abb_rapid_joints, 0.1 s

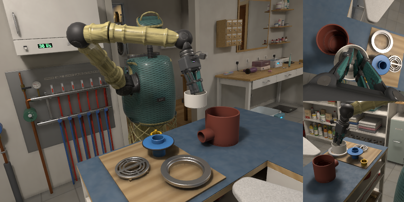R joints 137 31 66 111 109 70 62, 684 -10 256, 36 7 -93, 19 -98 0, 12. Torso joints 516. Camera 1431 -457 465, -92 29 -28, 32 94 -8
MoveAbsJ [136.7,30.6,65.9,111.0,108.8,69.6,62.4], vmax, fine, tool0;
g_MoveTo 11.8;
Set_torso [515.5];

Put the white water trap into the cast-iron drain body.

MoveAbsJ [135.7,26.0,67.8,108.2,109.4,68.4,61.6], vmax, fine, tool0;
g_MoveTo 0.0;
